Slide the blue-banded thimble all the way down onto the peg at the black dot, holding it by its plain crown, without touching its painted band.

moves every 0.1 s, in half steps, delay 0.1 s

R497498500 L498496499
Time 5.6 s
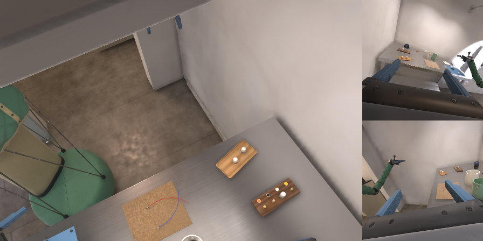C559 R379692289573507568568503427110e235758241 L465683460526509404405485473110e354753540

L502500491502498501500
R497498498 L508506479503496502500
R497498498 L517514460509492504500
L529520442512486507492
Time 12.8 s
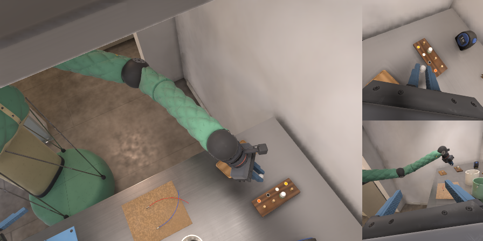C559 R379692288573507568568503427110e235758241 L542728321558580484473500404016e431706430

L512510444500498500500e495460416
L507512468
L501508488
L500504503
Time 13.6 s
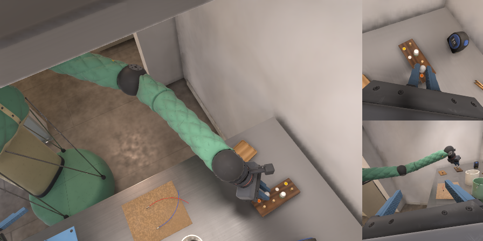C559 R379692288573507568568503427110e234758241 L544731315558580484473500404016e431702421

hold
R498496503 L500496503
L507500500
L518502496
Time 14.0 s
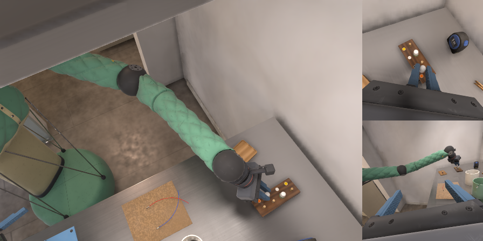C559 R379692288573507568568503427110e235758241 L546732314558580484474499404016e431701419

L525508494
L528514493
L520516497501498498500
L507516500
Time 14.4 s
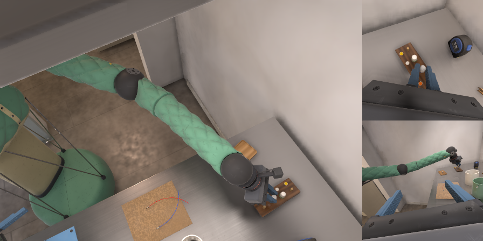C559 R379692288573507568568503427110e235758241 L551735312558580484474500403016e430698412

L501516506
L499516504
L498514503
L496514502
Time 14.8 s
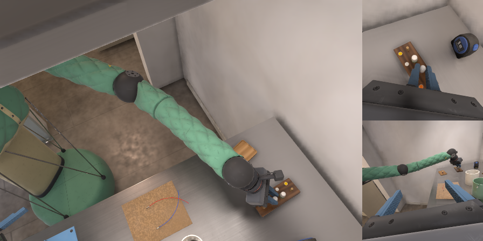C559 R379692288573507568568503427110e235758241 L551740313558580485474500403016e429700411

R499498502 L496512502
L496510502
L498504503
hold
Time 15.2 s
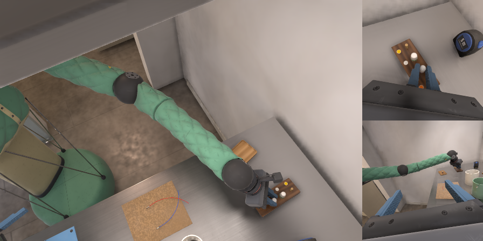C559 R379692288573507568568503427110e235758241 L551742312558580485474500403016e429701411

hold
L498498503499500502511
hold
L498498503500500500500
hold
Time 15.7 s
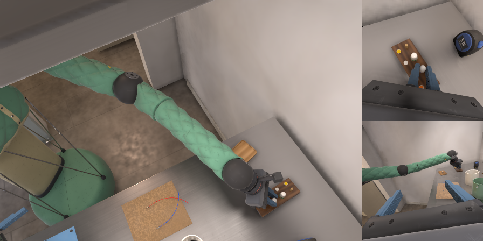C559 R379692288573507568568503427110e235758241 L551743313558580484474500403027e428701411

L495488504
L494474505
L488456506
L480438507
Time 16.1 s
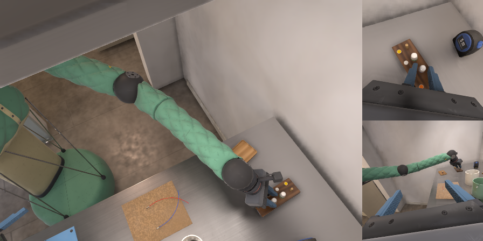C559 R379692288573507568568503427110e235758241 L550738313558580484474500403027e429700413

L469428512500500500524
L456426515
L451434516500500500540
L451438516499500502530
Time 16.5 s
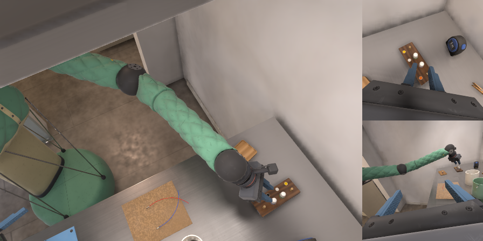C559 R379692288573507568568503427110e234758241 L543725315559580485474500403051e432699423

L460450513499500502517e502502507
L471464508
L481480506
hold
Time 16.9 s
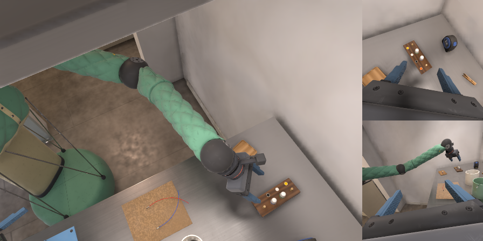C559 R379692288573507568568503427110e235758241 L535716317558580484474500403078e433699428

hold
hold
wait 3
L497494500
hold
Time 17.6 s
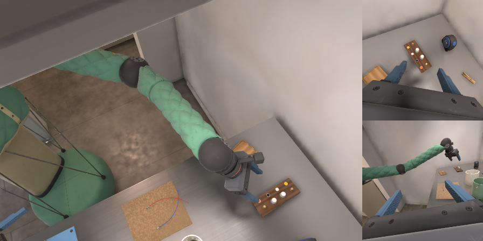C559 R379692288573507568568503427110e235758241 L535715317558580484474500403078e433699428

hold
hold
hold
hold
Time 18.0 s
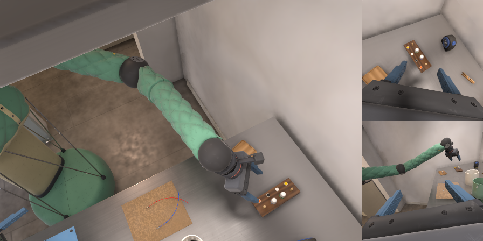C559 R379692288573507568568503427110e235758241 L535715317558580484474500403078e433699427

hold
hold
hold
hold
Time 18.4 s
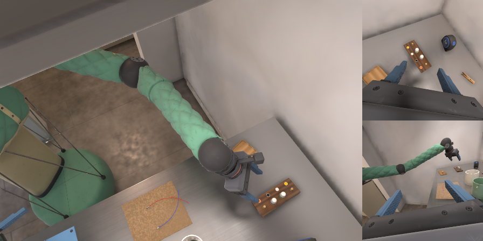C559 R379692288573507568568503427110e235758241 L535715317558580484474500403078e433699427

done
